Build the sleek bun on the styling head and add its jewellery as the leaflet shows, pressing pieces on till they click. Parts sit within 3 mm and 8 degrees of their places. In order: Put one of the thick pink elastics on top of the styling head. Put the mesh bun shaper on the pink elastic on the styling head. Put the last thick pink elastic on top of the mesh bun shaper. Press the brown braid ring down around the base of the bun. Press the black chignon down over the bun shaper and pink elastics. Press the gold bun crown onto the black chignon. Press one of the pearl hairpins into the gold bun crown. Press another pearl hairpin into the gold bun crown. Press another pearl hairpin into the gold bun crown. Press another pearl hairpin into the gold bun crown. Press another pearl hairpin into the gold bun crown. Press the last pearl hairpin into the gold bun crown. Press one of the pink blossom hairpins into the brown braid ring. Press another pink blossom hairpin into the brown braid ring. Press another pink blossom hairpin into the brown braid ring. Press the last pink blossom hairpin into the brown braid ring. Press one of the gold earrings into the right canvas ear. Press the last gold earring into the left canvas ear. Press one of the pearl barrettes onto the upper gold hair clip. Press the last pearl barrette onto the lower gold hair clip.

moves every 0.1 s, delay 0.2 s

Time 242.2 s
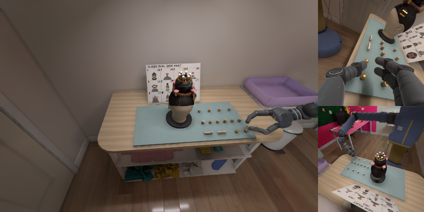C541 R634644371417554512487460591019t500478677i515520678m485520678e694551250

R499506499
hold
hold
hold
R499499499499500500500
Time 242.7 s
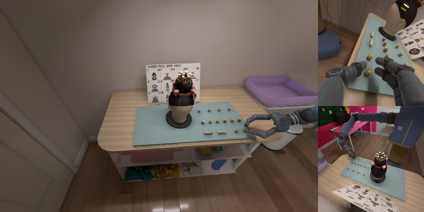C541 R635649370416553513490462592020t500478677i515521678m485521678e694555250

R499501499
R499502500
R500503500
R500503500
R499504499
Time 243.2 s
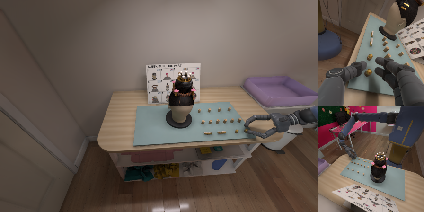C541 R635651370416553512490462592021t500478677i515521678m485521678e694555251

R499504499
R499503500
R499503500
R499503500
R500504499
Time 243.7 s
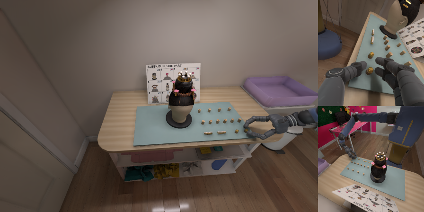C541 R635653370416553512490462592021t500478677i515521678m485521678e694556252

R499504499
R499504499
R499498499
hold
hold
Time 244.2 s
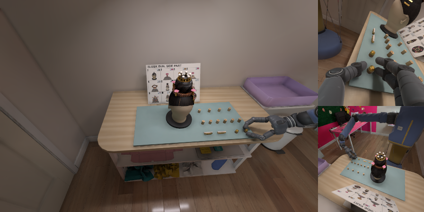C541 R636655370416553512490463592020t500478676i515521678m485521678e694557253

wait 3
Rt500501500i500498500m500498500
R498498499t500505500i500495500m500494500
Ri500495500
Rt500505500i500495500m500494500
R499498500t500505500i500495500m500500499
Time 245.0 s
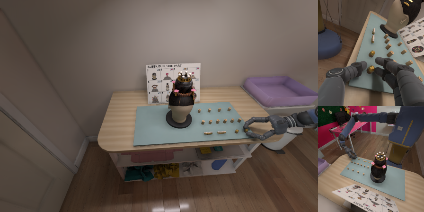C541 R635655370416553512490462592017t500479677i515519678m485519678e694557253

Rt500505500i500495500m500500499
R499498499t500505500i500495500
Rt500499500i500494500
Rt500502499i500499499m500498499
Rt500505498i500498499m500495499
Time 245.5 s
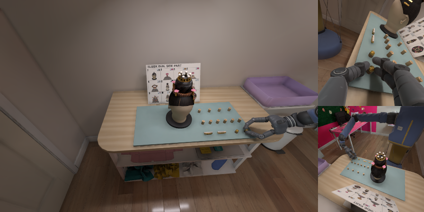C541 R635655370416553512490462592006t500487677i515511678m485519678e694557252

Rt500509497i500497498m500493498
Rt500509497i500496498m500492498
Rt500508497i500496498m500491497
Ri500497499m500490497
R499497500m500489496
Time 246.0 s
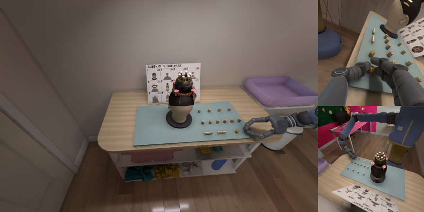C541 R635655370416553512490462592001t500489676i515507676m485519679e694557253

R498487500500500499500
R497476499500500498500
R491468499501500496500
R483465500501500494500
R470466500501500492500
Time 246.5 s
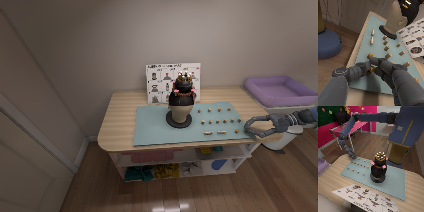C541 R635651370417554513490463592000t500489676i515504676m485518679e694555251

R459469500502499490500e500486498
R451473498502499488500e499484502
R447476496502499487500
R445478494503499486500
R445480492503499485500
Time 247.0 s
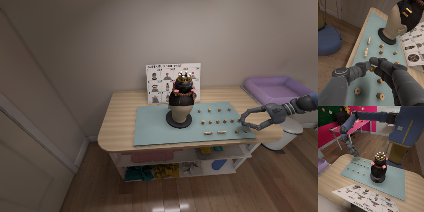C541 R619635370426566514484462591000t500489676i515504676m485518679e694549248

R444481492502500484500e494481523
R443482491502500484500
R442482491502499484500
R444483491502498483500e482471548
R446484493502498483500
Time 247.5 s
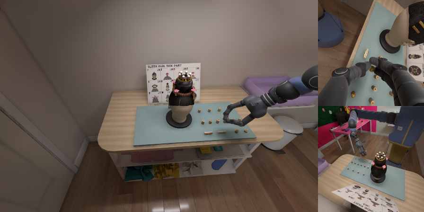C541 R591625367447583517473464589000t500489676i515504676m485518679e692539258

R448485494502499484500
R452487494502499485500
R456488496501499487500
R458489497501499487500
R459492498501499487500
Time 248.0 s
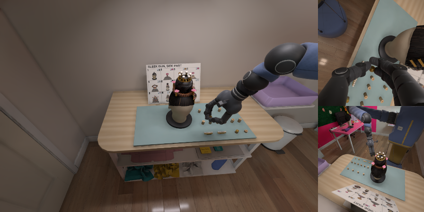C541 R565619363472594520461470587000t500489676i515504676m485518679e678523287

R459492500501499488500
R459492501501499488500
R460494503501499488500e439472546
R460496505501499488500e433474544
R461496507501499488500e432476539
